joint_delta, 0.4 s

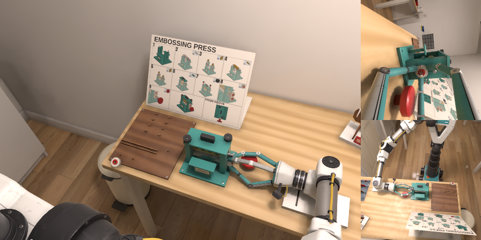R joints 40 48 -45 63 145 -87 -64, 535 -190 50, -7 99 -10, 60 12 79, 27, tips 0 -17 197, 18 12 198, -17 10 198. Torso joints 373. Base. Camera -16 -380 936, 55 37 -75, 47 -88 -9

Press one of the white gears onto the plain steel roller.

R498500499508499507502530t500541481i447468467m553468467 B500500500
